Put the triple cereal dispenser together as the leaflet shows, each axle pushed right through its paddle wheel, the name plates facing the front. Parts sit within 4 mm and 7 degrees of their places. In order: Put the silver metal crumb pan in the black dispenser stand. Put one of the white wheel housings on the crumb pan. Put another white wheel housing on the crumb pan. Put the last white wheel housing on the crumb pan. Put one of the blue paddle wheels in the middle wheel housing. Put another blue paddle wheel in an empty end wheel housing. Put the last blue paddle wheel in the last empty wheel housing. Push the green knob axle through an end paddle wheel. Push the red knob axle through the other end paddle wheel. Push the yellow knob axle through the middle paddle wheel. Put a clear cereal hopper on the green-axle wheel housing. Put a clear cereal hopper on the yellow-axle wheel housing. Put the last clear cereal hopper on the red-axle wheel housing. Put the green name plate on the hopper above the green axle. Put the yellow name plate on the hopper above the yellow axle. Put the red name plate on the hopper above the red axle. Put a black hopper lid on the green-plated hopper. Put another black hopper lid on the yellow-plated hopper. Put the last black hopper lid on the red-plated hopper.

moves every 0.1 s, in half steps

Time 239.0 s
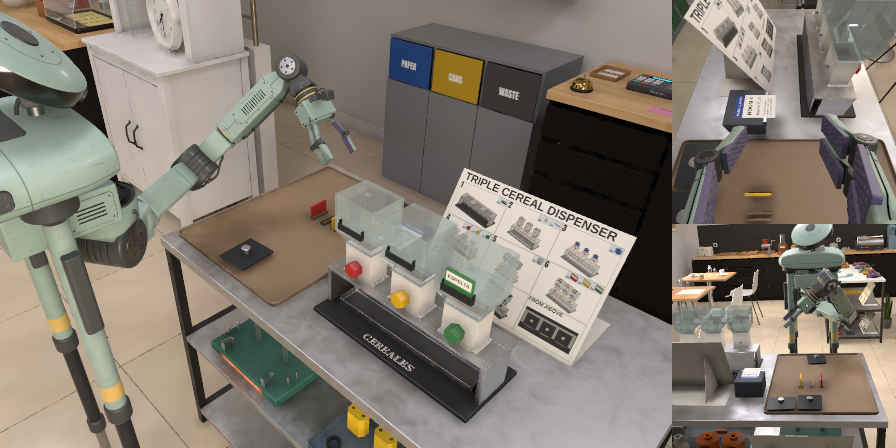C533 R502657571549570448428500431075e407671578

R479576575
R479578568
R481586563
R483590556
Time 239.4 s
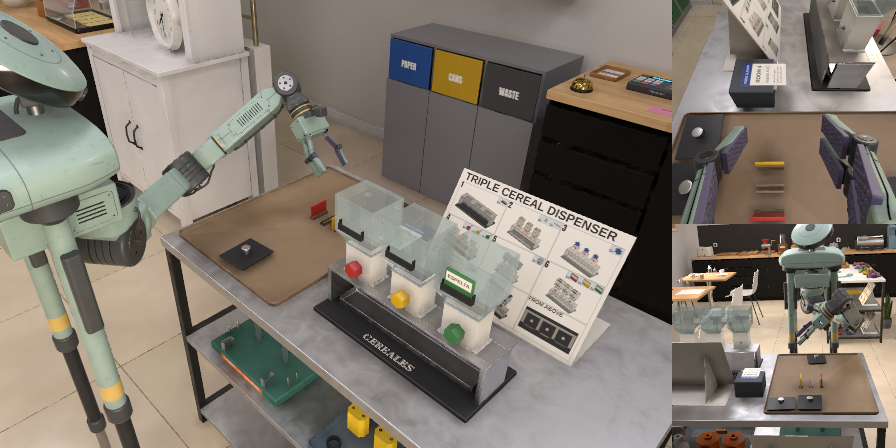C533 R498674586549570448427500431075e401677579

R484592552
R488592544
R489594537
R491582529
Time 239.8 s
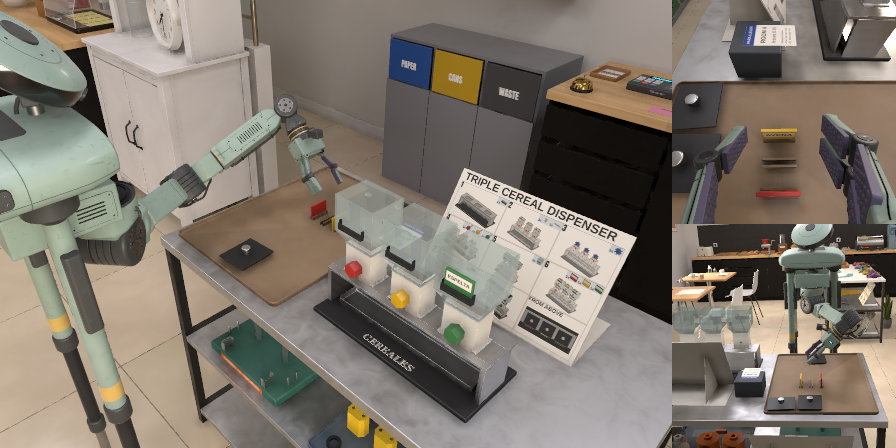C533 R495695596549570448427500431075e398686578

R494562519
R497534510
hold
R500500500
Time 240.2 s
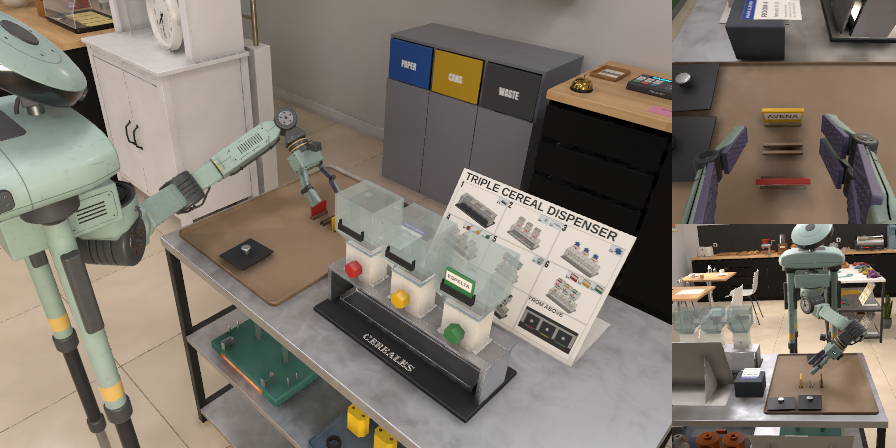C533 R494703599549570449428500431075e397689577

hold
R502502499
R509512490
R519524481500498500500
R525534475
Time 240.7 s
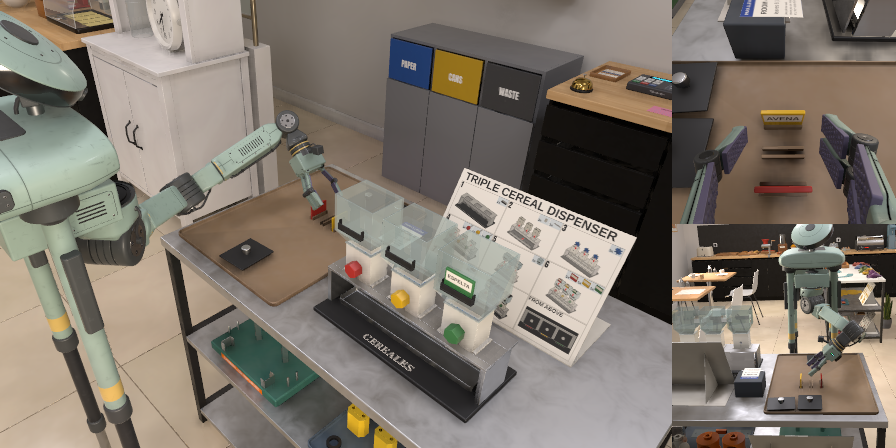C533 R496706597549571449428500431075e398691577

R525536475
R523532475
R519528481
R511516490
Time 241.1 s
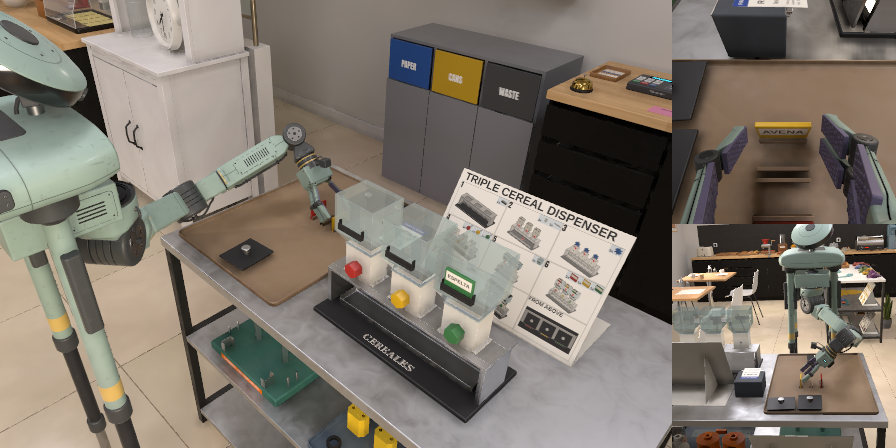C533 R501713592549571449428500430075e399696575

R503504497
hold
R500500500500500500475
hold
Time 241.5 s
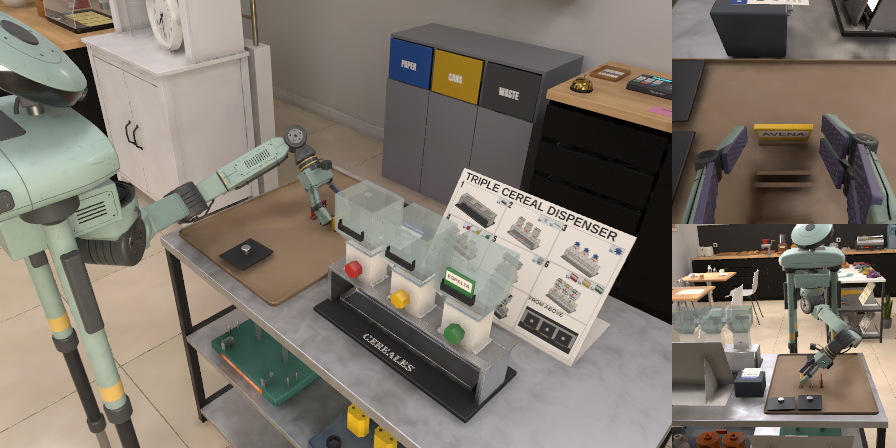C533 R502714591549571449428500430075e399696575

hold
hold
hold
hold
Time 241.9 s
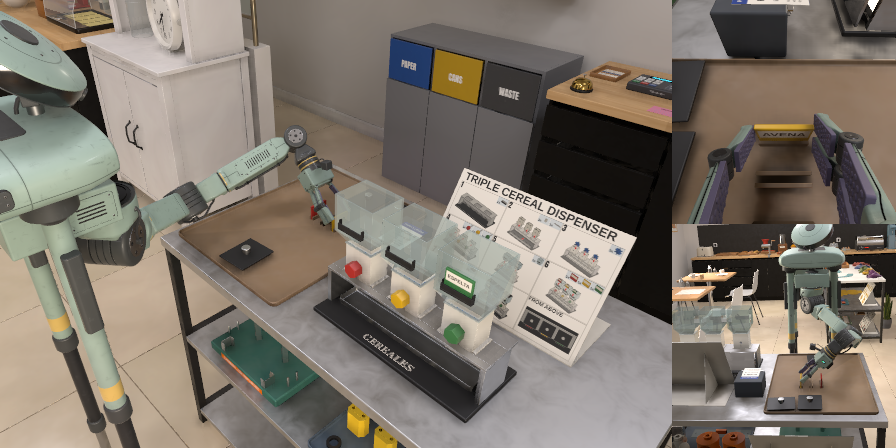C533 R502713591549571449428500430059e399696575

hold
hold
hold
hold
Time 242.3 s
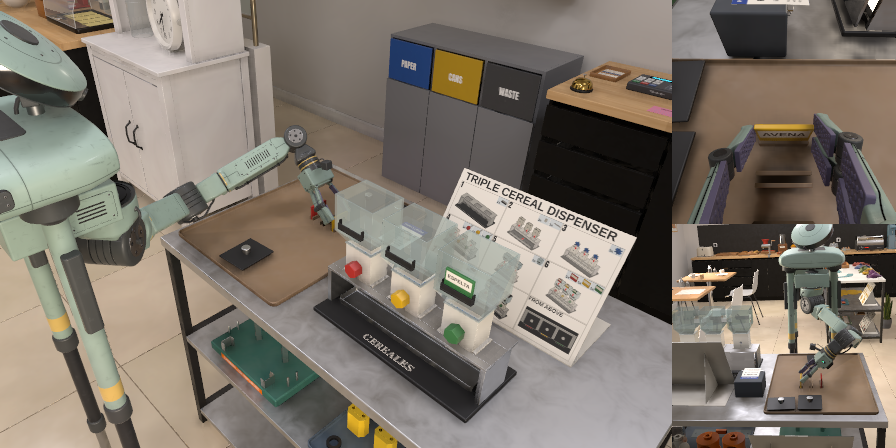C533 R502713591549571449428500430059e399696575

R497478497500498500500
R495454491502496499500
R483436476506488498500
R475432458508480497500
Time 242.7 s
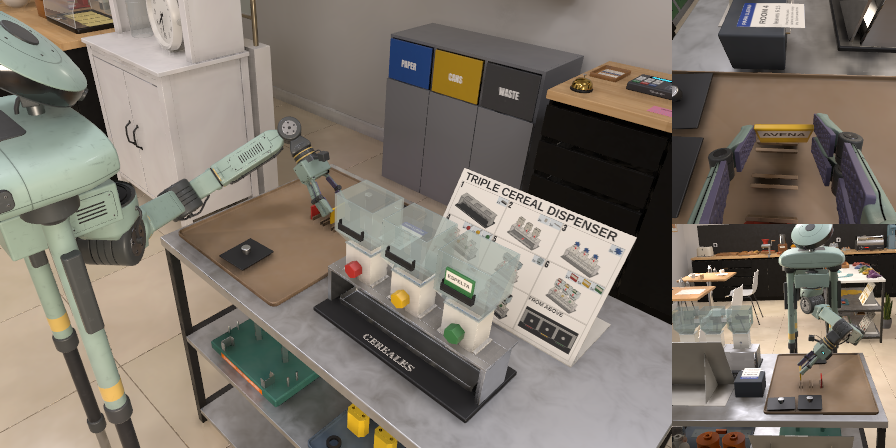C533 R499703588553572455433503426059e395695576

R472430442507476496500e448516501
R476428434505476496500
R484432429504476494500
R489432425504474492500
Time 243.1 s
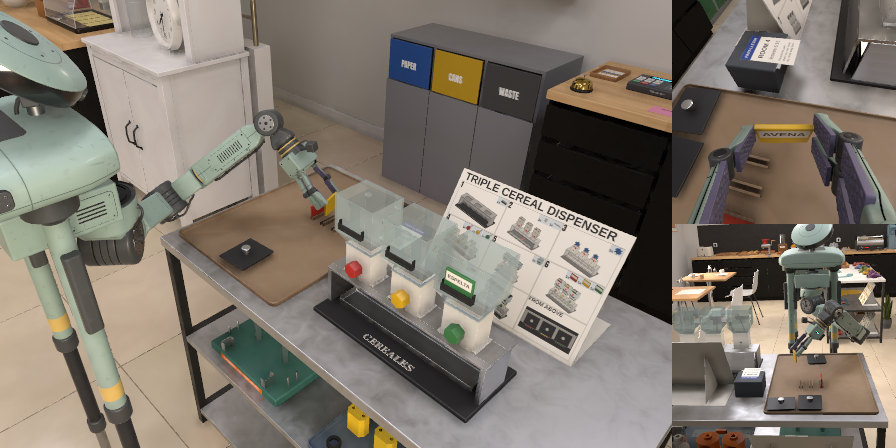C533 R495688573563571470449510414059e385697576

R496436421501474491500
R501438417501474491500
R508444417499476492500
R512446416499476490500
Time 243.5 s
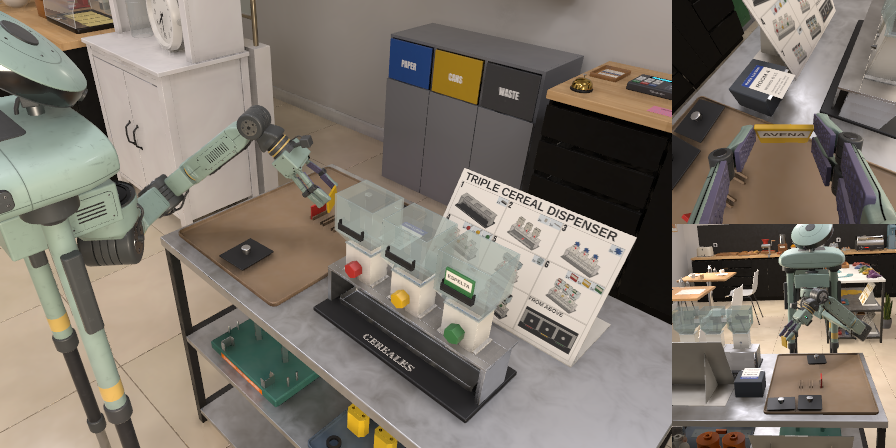C533 R496675555572567484468513406059e382693577

R518450416496474489500e530470507
R520454417494476489500e542466507
R519462430495480491500e542466505
R514472449496486495500
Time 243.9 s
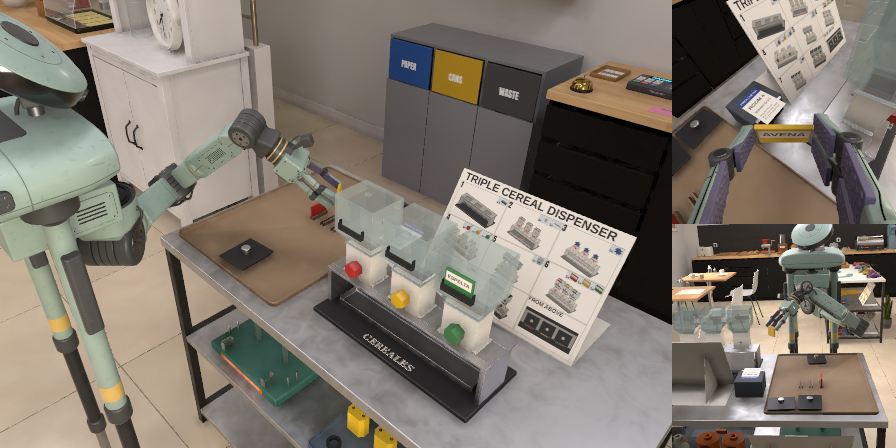C533 R500665539579561496485512402059e390685579

R508486474497494497500
R503498490499498498500
hold
R500500500
B499500500
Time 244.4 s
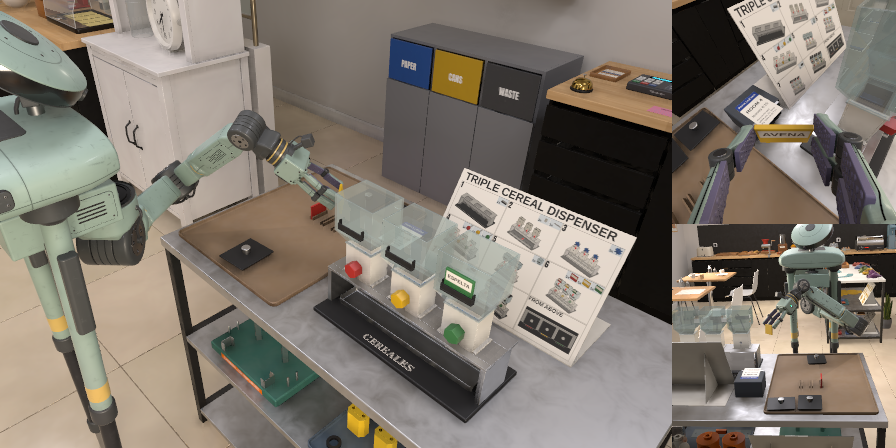C533 R500665536579561497487512402059e393683579

B493505500
B483513500
B471522500
B461530500
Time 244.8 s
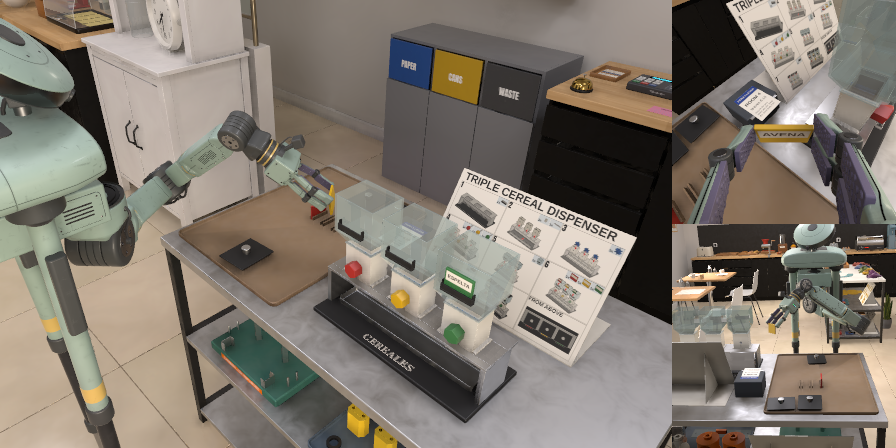C533 R492665535579561497487512402059e384683578

B456533500
B455534500
B458532501
B465527500
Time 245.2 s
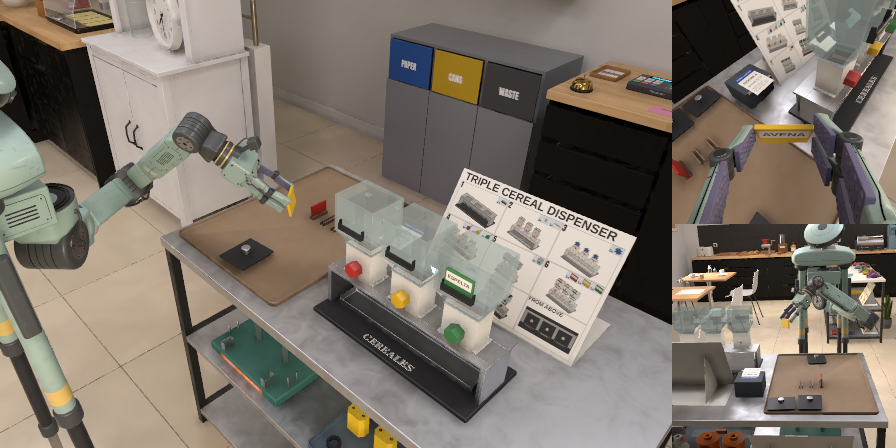C533 R468664533580561497487512402059e360683575

B475519500
B488509500
hold
hold
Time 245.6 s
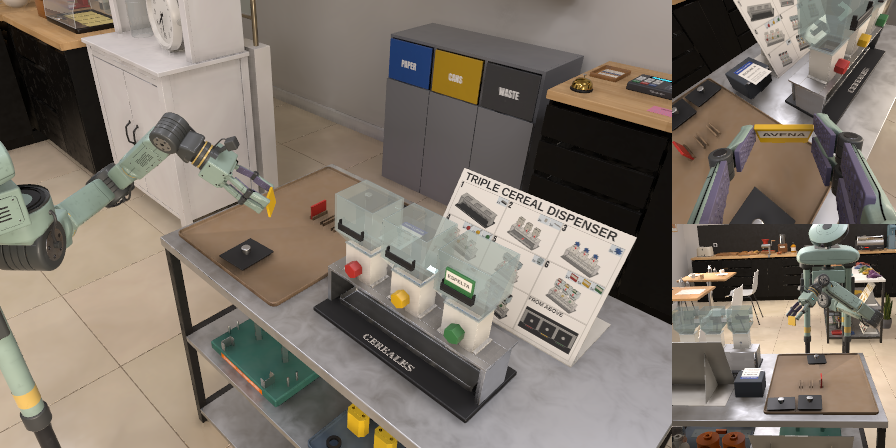C533 R459664532580561497487512402059e352683574

hold
hold
hold
hold
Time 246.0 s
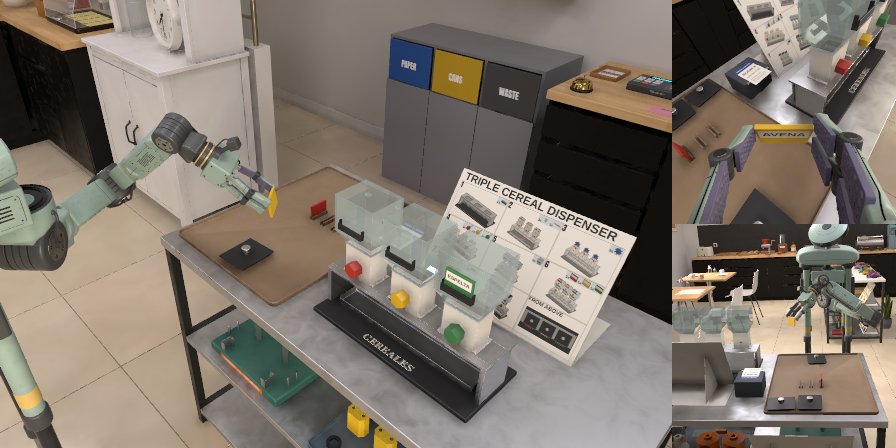C533 R460665532579561497487512402059e352683574

R509490476497494499500
R519478451496486495500
R531468428494480494500
R536464414491476492500
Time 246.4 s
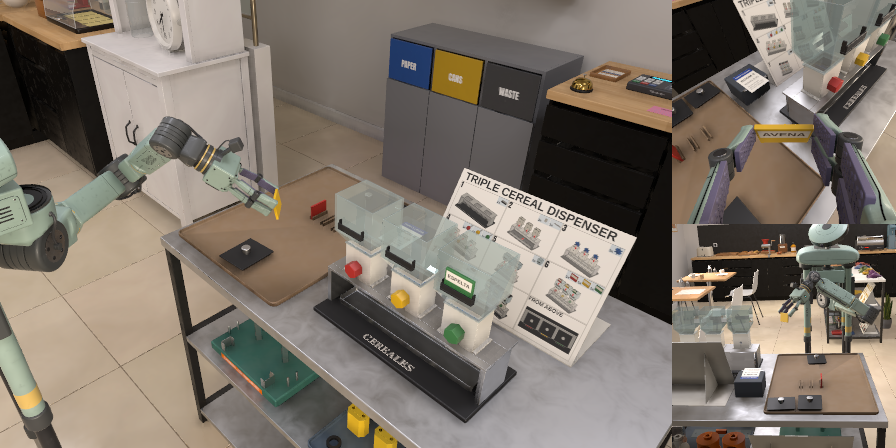C533 R465659520581558504499508400059e361676574

R542462406491474492500
R546464406490474491500e612426458
R551466407489474493500e618432443
R554468410490474495500
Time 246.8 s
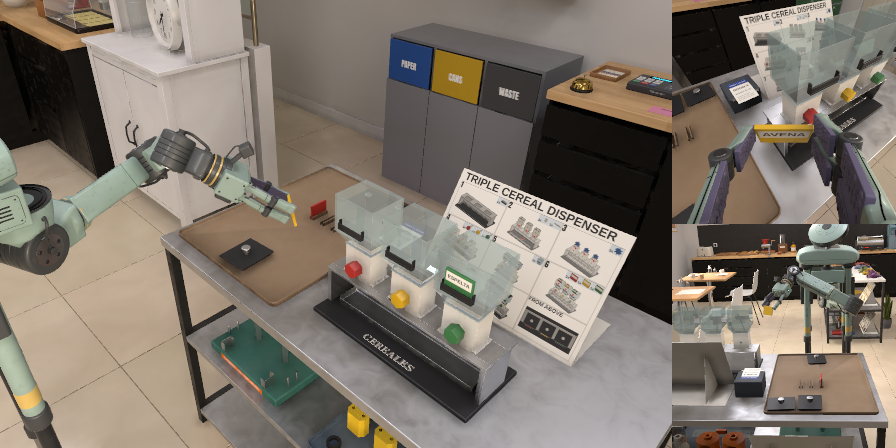C533 R475652500582555516519500402059e385659565

R558468411490474495500
R559472412492474494500e586420412
R564474415492474496500e573414403
R568476420494474496500
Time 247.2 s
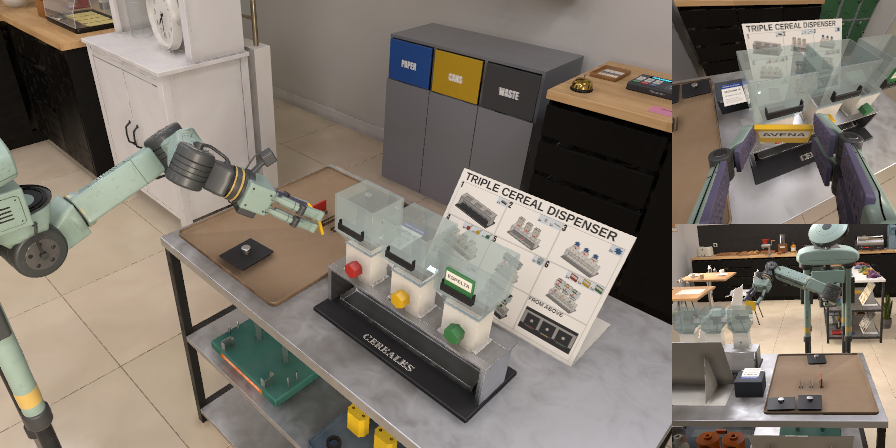C533 R489645481579554529539493408059e405642545

R575478422494476496500
R581482426494476496500
R588484434497474497500
R593488443499476496500
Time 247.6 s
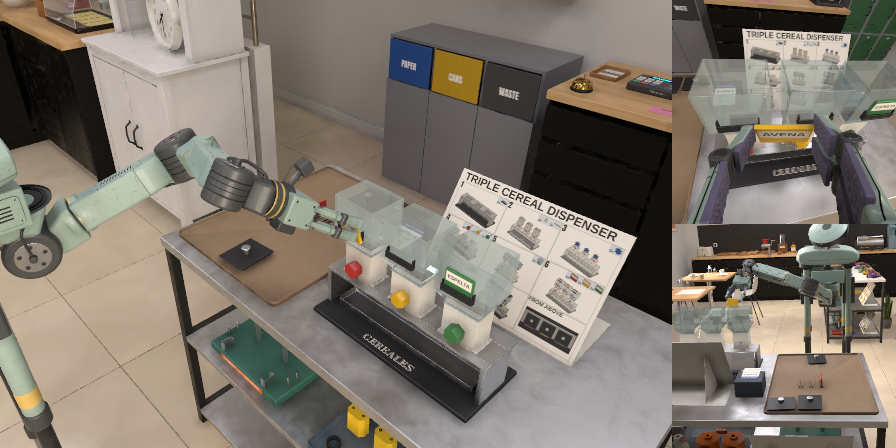C533 R507641465573553543556489418059e420634520

R593496456501478496500
R588506472501480496500
R575520485501486496500
R556532496501490497500
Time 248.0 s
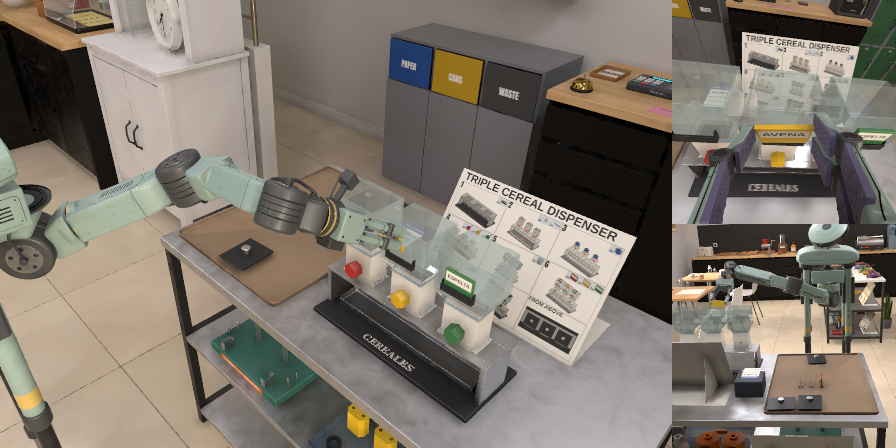C533 R524643459567552553567488427059e427635496

R532526502501496497500
R511512502
hold
hold
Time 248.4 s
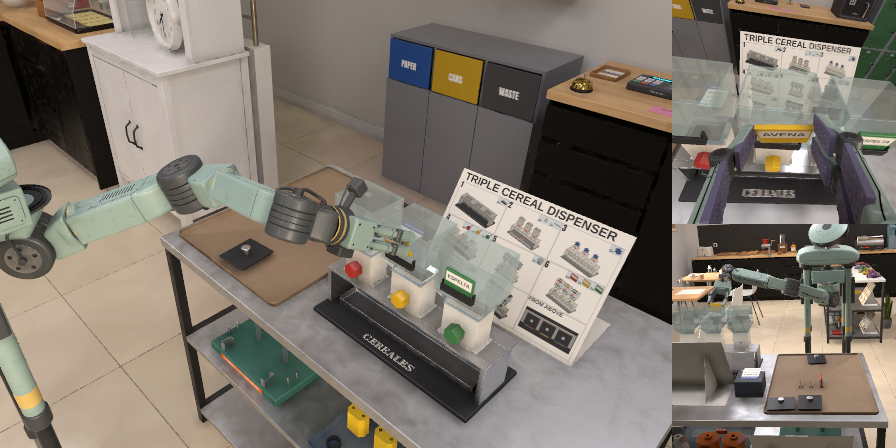C533 R526645460567551554568488427059e428637493

hold
R501502502
R501502504
R503502503
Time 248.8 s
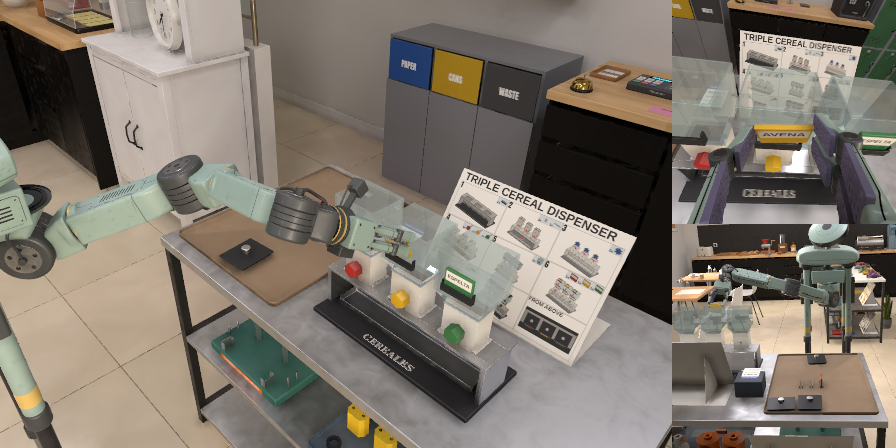C533 R527646460567551554567488427059e428637493

R503502501
hold
hold
R505502509
R510504518498500501500
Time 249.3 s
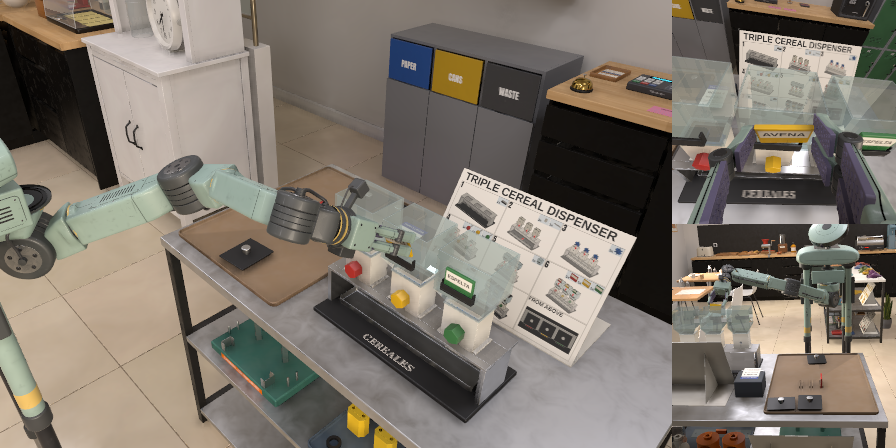C533 R527646461567551554567488427059e428637493

R508510516
R500514506
R496516501
R497514503
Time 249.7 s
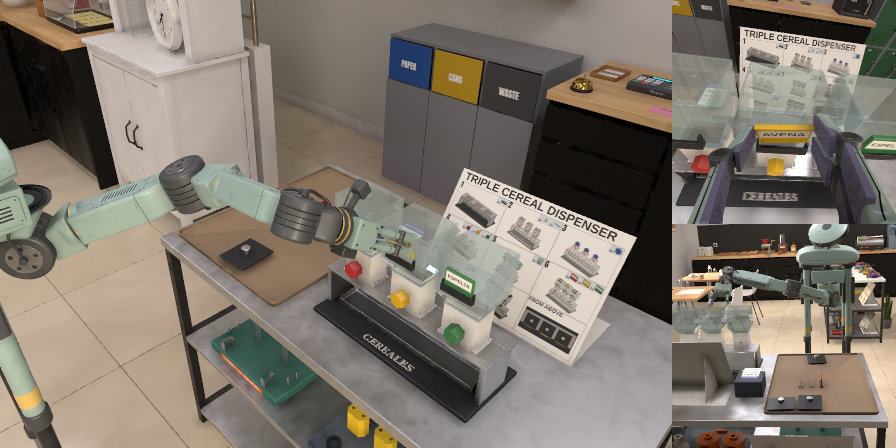C533 R528649463567551553567487427059e428638496

R501510502503500503500
R502506499506500504500
R501504497506500506500
R501504497506500506500
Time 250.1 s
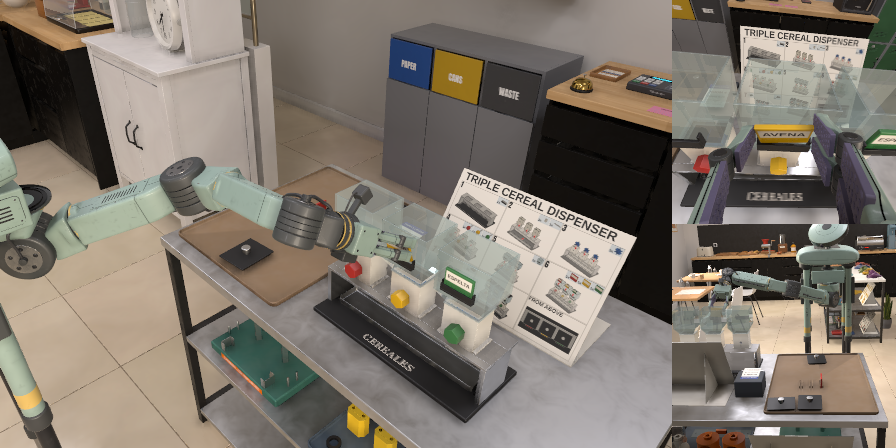C533 R528650463566552555568492427059e428639494

R503504497506500504500
R503504497506500504500
R501504497506500506500
R501504497506500504500
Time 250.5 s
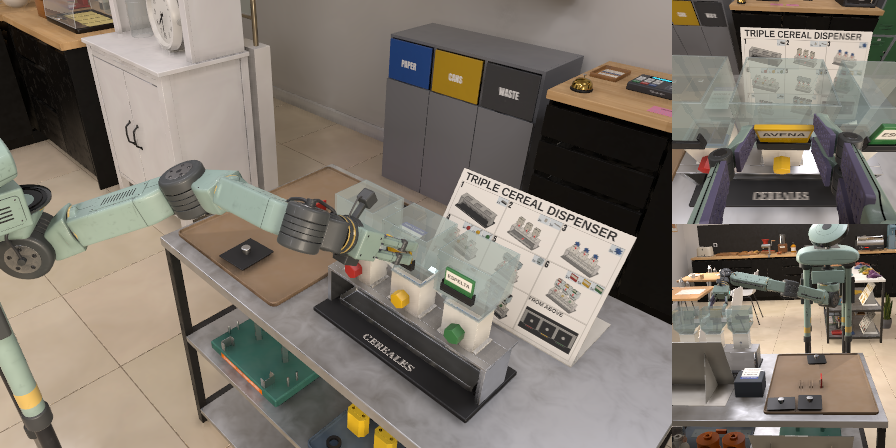C533 R529651462563552557568498427059e429639491

hold
R502500499501500502500
hold
R500500500
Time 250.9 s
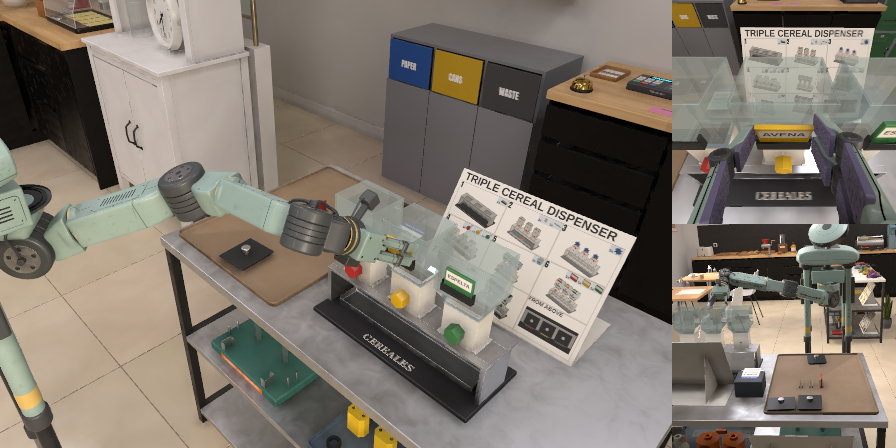C533 R529651462562552558568500427059e429639490

R500500500500500500513
hold
hold
hold
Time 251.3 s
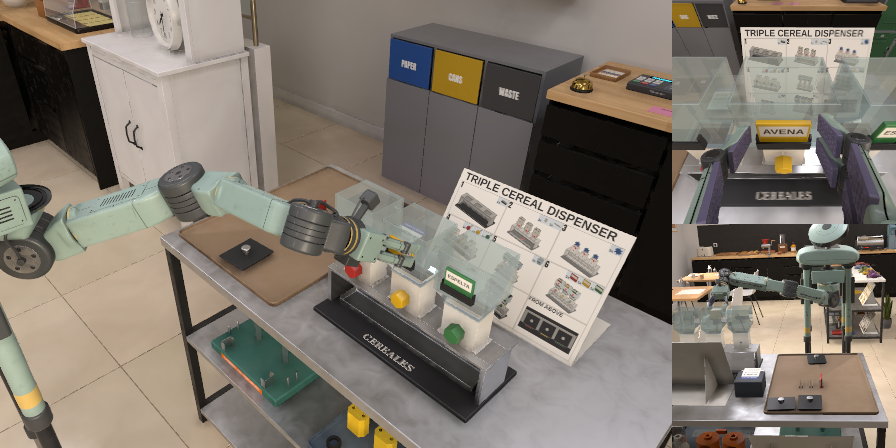C533 R529652462562552558568500427072e429639490

hold
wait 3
R499498498
hold
hold
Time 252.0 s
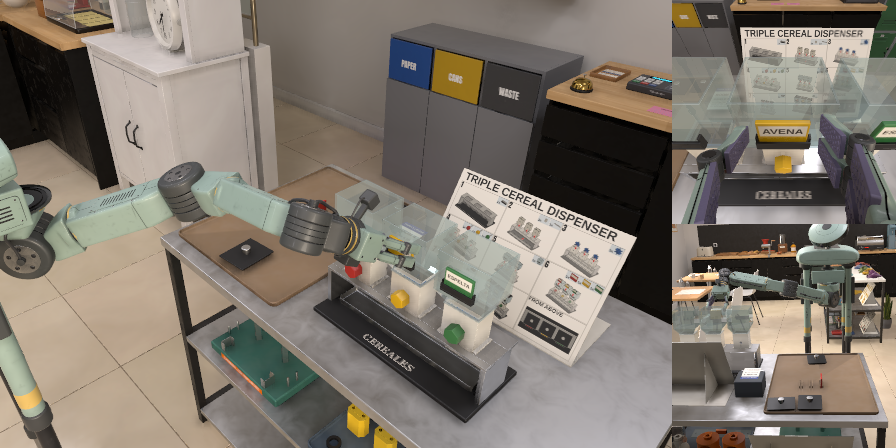C533 R529651462562552558568500427072e429639489

hold
R485488486
R468474473500502500500
R459456472500506500500
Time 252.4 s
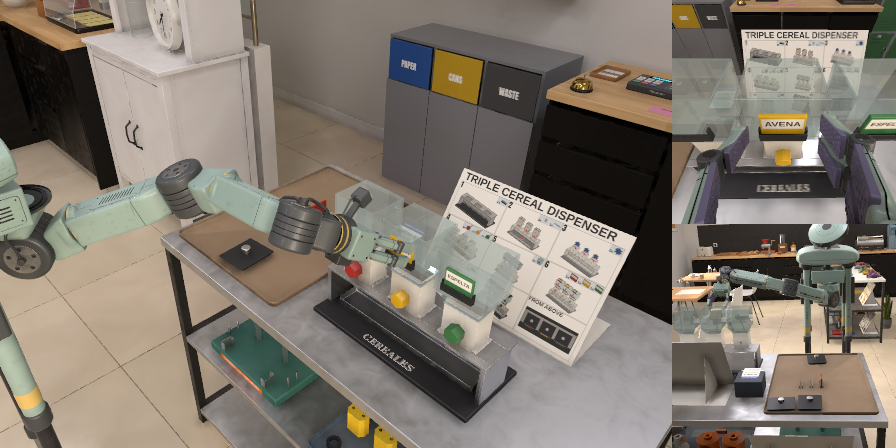C533 R524647458563552557567500426072e428637489

R458448487498510501503
R454450507497518503500
R446456527497522503500
R434476548497526503500e470490618
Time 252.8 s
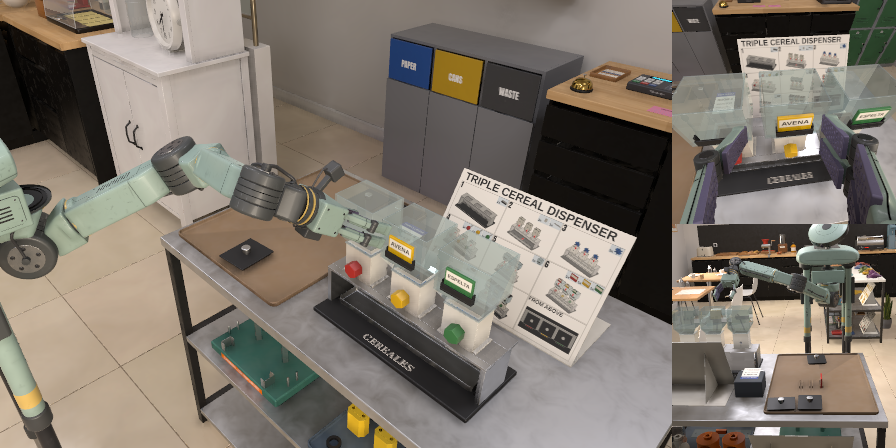C533 R513637460570554547556499417075e424631501

R426498561499528504500
R429518571499530504500
R435530575501530504500
R443538581503530503500
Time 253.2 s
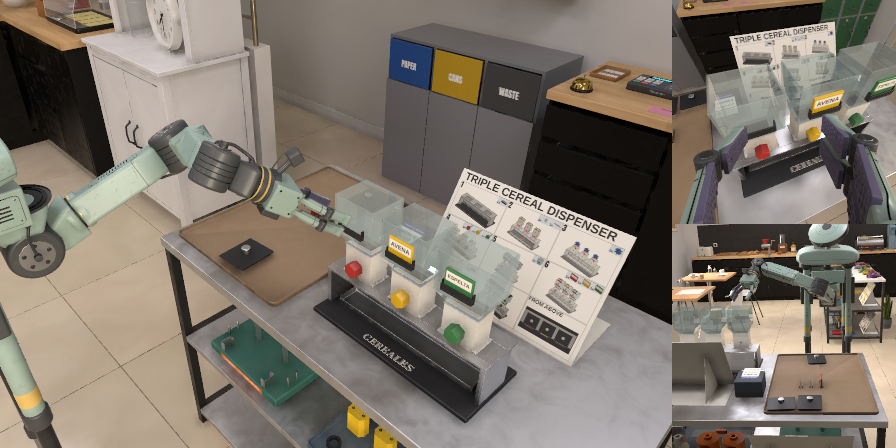C533 R498641475578554530535501406075e413634531

R451542580504530505500
R455548585506530506500
R460550587506530506500
R468550587506530506500e416576588
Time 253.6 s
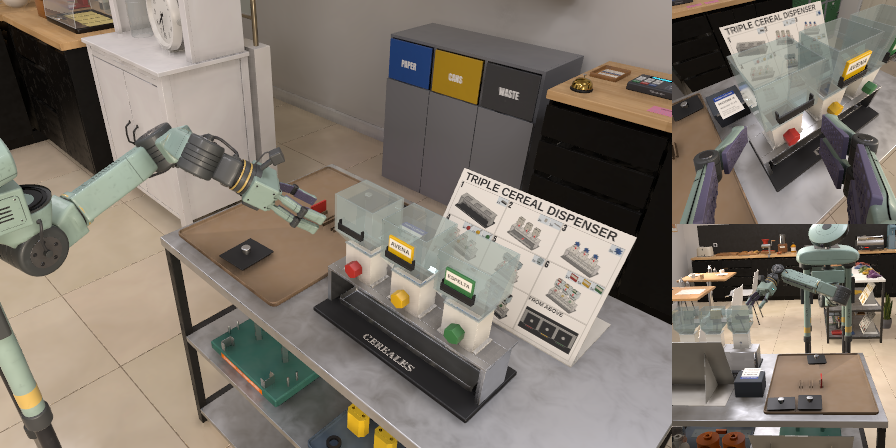C533 R488651493582556515513507401075e397646555

R471552588506532506500
R476552586507532508500
R481554589507532508500
R485556587505532509500
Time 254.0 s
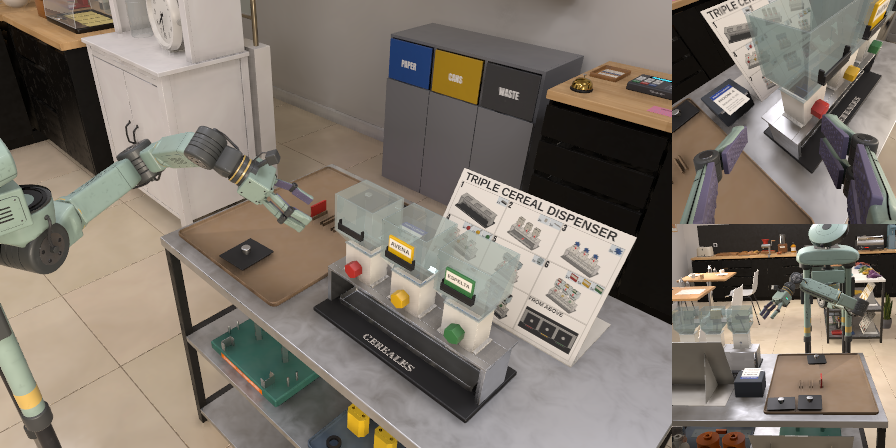C533 R484663512580560498489512401075e377663569

R492556587506532511500
R496556588504532511500
R502556586503532509500
R508556586501532510500
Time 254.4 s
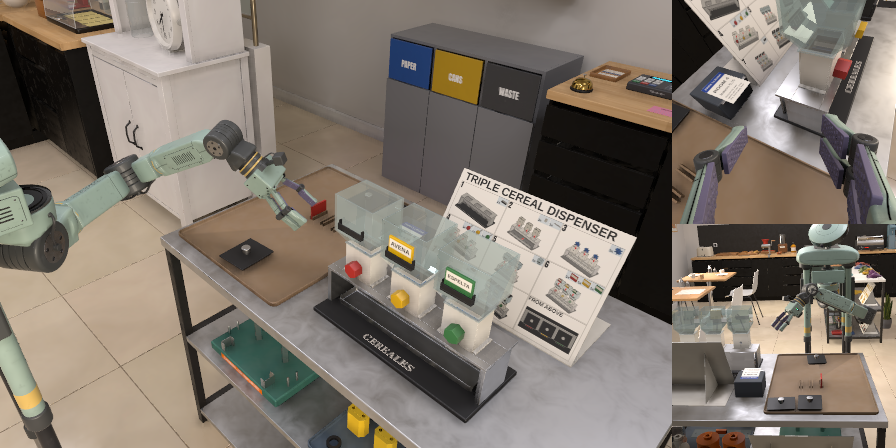C533 R483675531572566481464513407075e365675573

R512560587499532511500
R519562582498534511500
R526564576497534510500
R529570566494532508500
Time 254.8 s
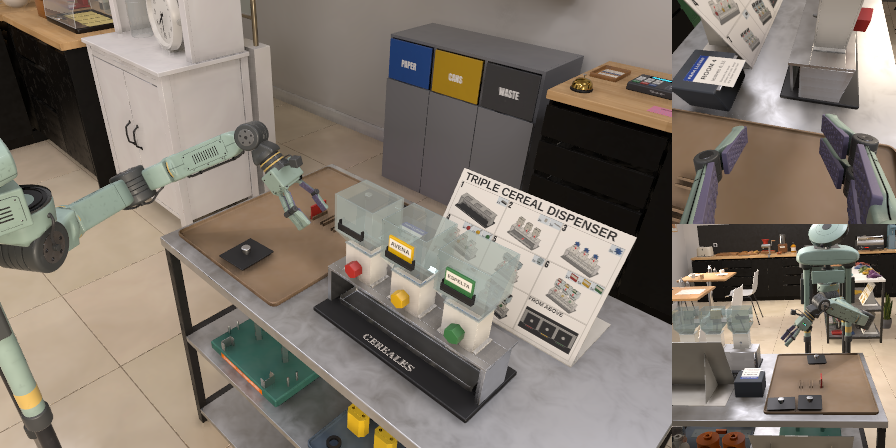C533 R488689548560571462441506419075e367682572

R527576556492530507500
R523570537494526506500
R515554518497518503500
R507530508498510501500
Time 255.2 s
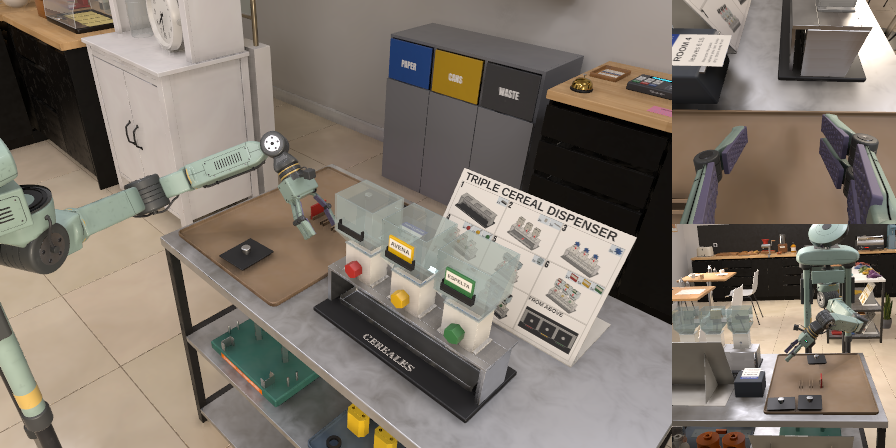C533 R492703555549570449428500431075e377686568

R501510504
hold
hold
hold
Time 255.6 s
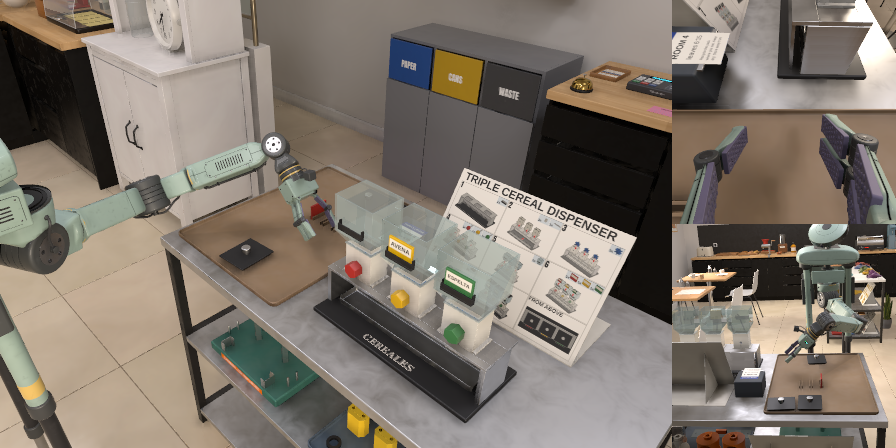C533 R492703556549570449428500431075e377686567

B503503500
B506509500
B510516500
B514523501
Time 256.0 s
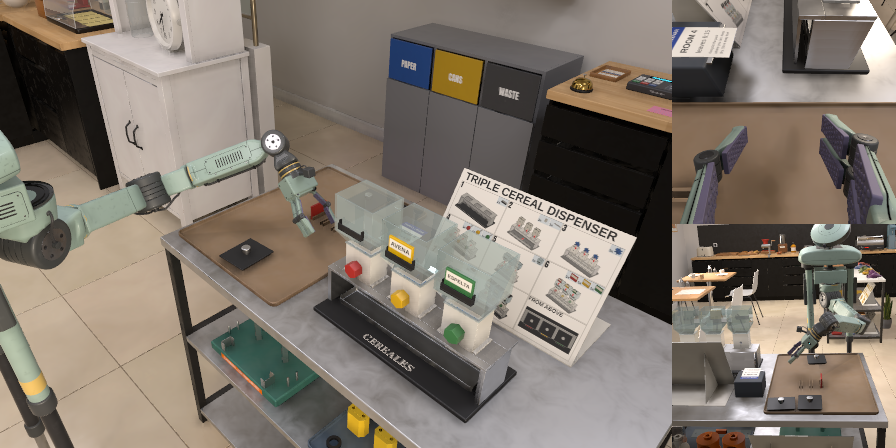C533 R491703561549570449428500431075e377686572

B518529501
B521534500
B523537500
B525539501
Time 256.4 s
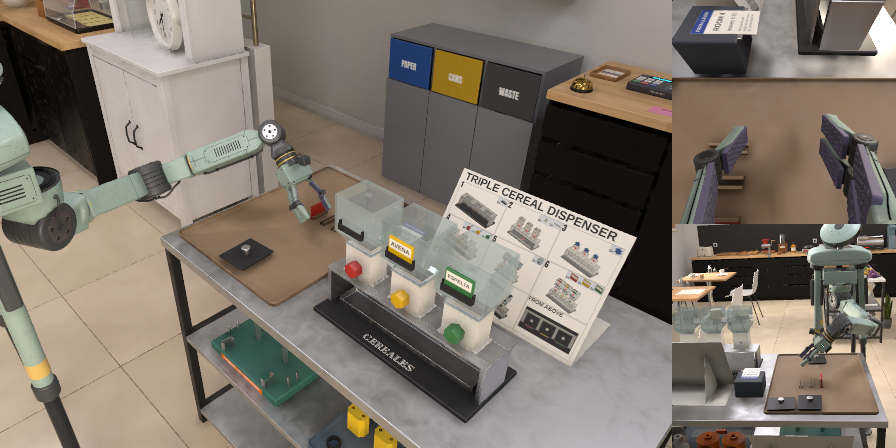C533 R487703579549570449428500431075e373686588

B525539501
B525540501
B524538500
B523537500
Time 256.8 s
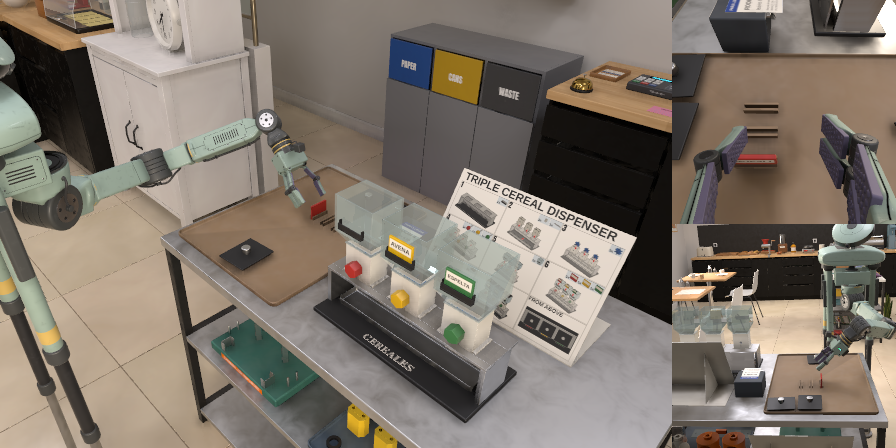C533 R482703599549570449428500431075e368686608

B521534501
B517528501
B514523500
B510517500
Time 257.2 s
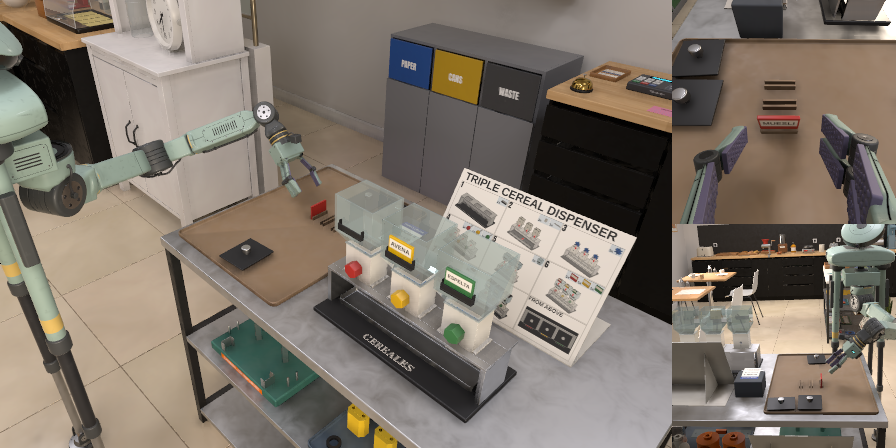C533 R479703613549570449428500431075e365686623

B507510500
hold
hold
hold
